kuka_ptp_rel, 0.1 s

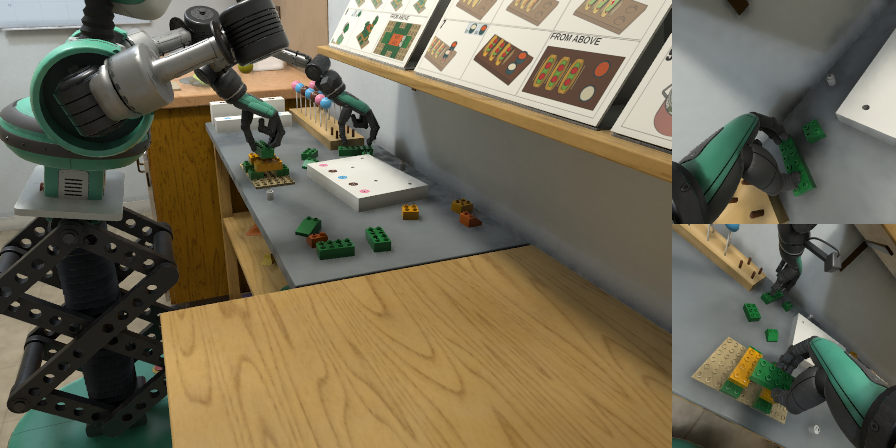R joints 125 15 -104 123 -112 83 -70, 403 62 904, 1 0 -100, 100 2 1, 25, tips 15 26 124, 25 65 125, 6 66 125, -10 43 56, -22 42 51. L joints 121 34 -125 77 94 -37 30, 687 164 863, -1 -1 -100, -96 27 1, 52, tips 15 -13 124, 23 -80 125, 6 -80 125, -10 -41 66, -21 -39 60. Torso joints 176. Base. Camera 162 -1233 1267, 29 87 -40, 95 -32 -1

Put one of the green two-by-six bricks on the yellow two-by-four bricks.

R: PTP_REL {A1 -0.32, A2 -1.00, A3 0.03, A4 -0.39, A5 -0.27, A6 -0.14, A7 0.25}
R: GRIP(10.3)
L: GRIP(52.3)
